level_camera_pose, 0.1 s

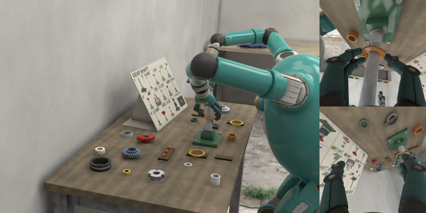R 220 560 2067, -36 80 -48, 70 -12 -71, 126, tips 0 -75 146, 12 74 147, -12 74 147. L 247 646 1818, 32 82 47, -90 11 42, 45, tips 0 35 145, 12 -31 147, -12 -24 146. Camera 766, 1 32 95, 100 -3 0
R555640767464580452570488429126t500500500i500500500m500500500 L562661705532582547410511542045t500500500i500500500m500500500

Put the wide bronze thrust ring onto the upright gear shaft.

L562662705531582547410510542030t500495499i500507499
